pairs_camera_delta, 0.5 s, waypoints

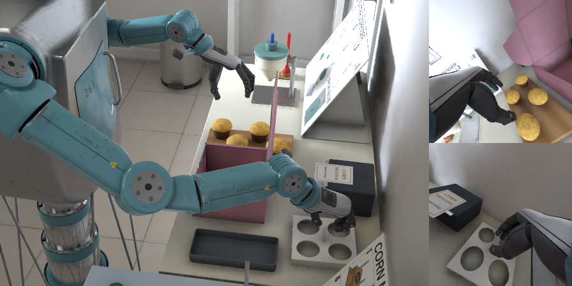R 249 174 1290, 5 59 80, 99 8 -11, 26, tips 15 26 125, 21 67 125, 4 67 125. L 47 -132 1581, 18 90 40, -97 8 25, 67, tips 15 -6 124, 21 -89 126, 4 -88 125. Base. Camera 1785, 0 -81 -58

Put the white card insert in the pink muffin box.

R: position x=-1 y=+24 z=+18 grip=-1 thumb thumb_x=+0 thumb_y=+0 thumb_z=+0 index index_x=+0 index_y=+0 index_z=+0 | L: position x=+0 y=+0 z=+0 grip=+1 thumb thumb_x=+0 thumb_y=+0 thumb_z=+0 index index_x=+0 index_y=+0 index_z=+0 middle middle_x=+0 middle_y=+0 middle_z=+0
